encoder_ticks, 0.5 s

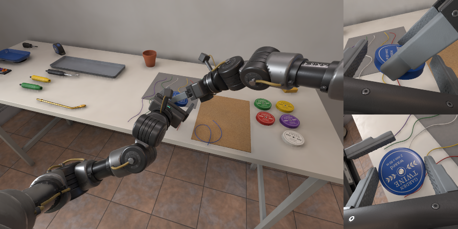R joints 101 4 -115 72 -16 22 -66, 631 140 121, 10 77 -63, 91 -32 -25, 69. L joints 33 23 -55 120 46 -60 166, 629 144 112, 98 -14 -17, -19 -91 -37, 95. Torso joints 668. Camera 129 24 515, 70 21 -69, 28 -96 0
3197,2094,741,2867,1869,2295,1301,69,2425,2312,1427,3418,2568,1366,3936,95,668

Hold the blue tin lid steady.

3198,2094,741,2867,1869,2294,1301,60,2425,2312,1427,3418,2569,1366,3936,60,668
